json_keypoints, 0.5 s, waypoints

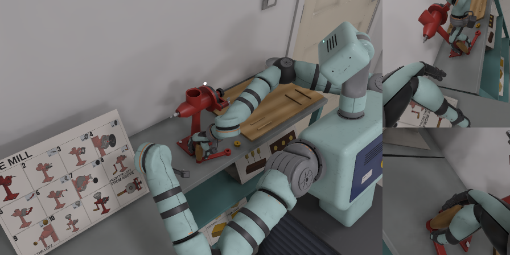R 432 231 863, 0 0 -100, 97 23 0, 44, tips 12 11 104, 20 68 105, 5 67 105. L 336 446 983, 0 0 -100, -77 64 0, 81, tips 13 10 103, 18 -89 104, 3 -89 105. Base. Camera -236 818 1779, 58 -47 -67, -63 -77 0
{"right": {"points": [432.3, 230.8, 983.4, 401.4, 223.3, 863.3, 463.5, 238.2, 863.4], "thumb": [12.4, 11.2, 104.3], "index": [19.5, 67.9, 104.9], "middle": [5.4, 67.5, 105.0]}, "left": {"points": [335.9, 446.3, 1103.4, 297.4, 478.0, 983.3, 374.5, 413.4, 983.6], "thumb": [12.7, 10.3, 103.3], "index": [17.8, -89.0, 104.3], "middle": [3.5, -89.5, 105.3]}, "base": [0.0, 0.0, 0.000]}

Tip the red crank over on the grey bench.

{"right": {"points": [431.2, 230.9, 1049.5, 398.3, 222.6, 930.1, 460.3, 237.4, 929.0], "thumb": [12.5, 11.4, 104.3], "middle": [5.5, 68.0, 104.9]}, "left": {"points": [335.9, 446.4, 1103.4, 297.4, 478.1, 983.3, 374.5, 413.5, 983.6]}, "base": [-0.1, 0.0, 0.000]}
